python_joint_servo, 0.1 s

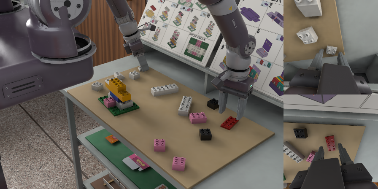R joints 9 74 17 54 0 35 -22, 552 -266 56, 0 0 -100, 23 -97 0, 48. L joints 7 71 30 50 41 17 107, 589 213 31, 30 -15 -94, 46 89 0, 49. Torso joints 830. Base. Camera -222 -811 639, 53 68 -50, 79 -62 -1
right.servo_j([0.158, 1.283, 0.296, 0.947, 0.004, 0.611, -0.391])
right.gripper.move(0.048)
left.servo_j([0.127, 1.240, 0.516, 0.872, 0.716, 0.294, 1.871])
left.gripper.move(0.049)
torso.move(0.830)
base.move(0.000, 0.000, 0.000)

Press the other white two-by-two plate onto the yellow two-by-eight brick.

left.servo_j([0.126, 1.258, 0.515, 0.855, 0.723, 0.290, 1.864])
